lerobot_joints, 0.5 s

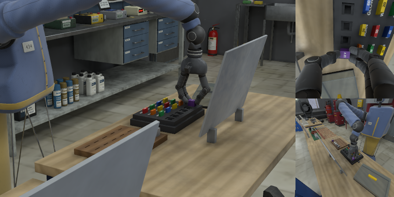R joints 113 9 -117 86 -68 25 1, 822 65 73, -2 2 -100, -97 26 2, 23, tips 0 -23 176, 15 22 177, -15 23 178. Torso joints 598. Base. Camera 1141 -1853 624, -25 93 -27, 97 26 1
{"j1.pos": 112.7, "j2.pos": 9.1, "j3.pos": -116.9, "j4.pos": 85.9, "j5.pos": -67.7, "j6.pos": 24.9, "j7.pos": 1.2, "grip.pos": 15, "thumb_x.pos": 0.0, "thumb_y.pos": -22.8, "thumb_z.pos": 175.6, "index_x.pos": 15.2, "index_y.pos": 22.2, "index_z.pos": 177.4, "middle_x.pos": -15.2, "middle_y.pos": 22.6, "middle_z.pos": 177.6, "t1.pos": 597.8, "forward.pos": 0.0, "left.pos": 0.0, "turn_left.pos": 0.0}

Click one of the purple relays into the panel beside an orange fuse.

{"j1.pos": 112.8, "j2.pos": 9.2, "j3.pos": -116.8, "j4.pos": 86.1, "j5.pos": -67.8, "j6.pos": 24.8, "j7.pos": 1.3, "grip.pos": 18, "thumb_x.pos": 0.0, "thumb_y.pos": -26.1, "thumb_z.pos": 176.2, "index_x.pos": 15.2, "index_y.pos": 25.6, "index_z.pos": 177.8, "middle_x.pos": -15.2, "middle_y.pos": 26.0, "middle_z.pos": 177.9, "t1.pos": 598.2, "forward.pos": 0.0, "left.pos": 0.0, "turn_left.pos": 0.0}
